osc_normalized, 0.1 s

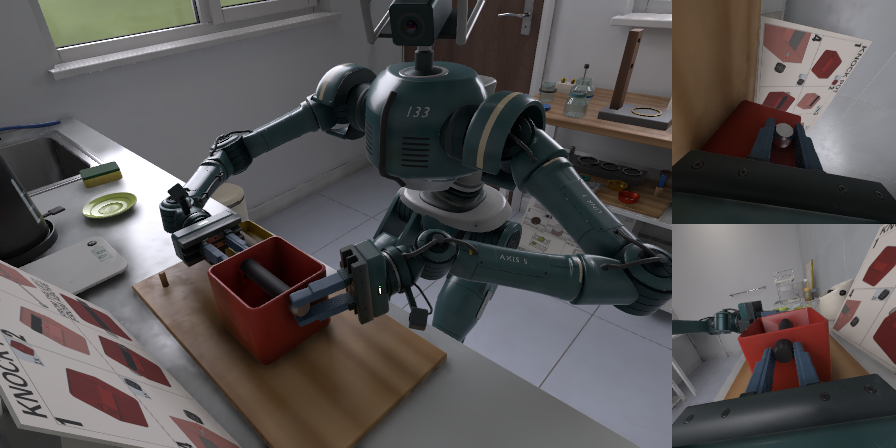R 549 47 93, -1 100 -2, 100 1 2, 27. L 551 209 94, 94 -33 -8, 9 2 100, 26. Base. Camera 806 594 512, -55 -65 -53, -73 68 -7

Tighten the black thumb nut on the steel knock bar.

[0.002, 0.000, -0.001, -0.010, 0.293, -0.010, 0.71, 0.000, 0.000, 0.000, 0.000, 0.000, 0.000, 0.74, 0.000, 0.000, 0.000]
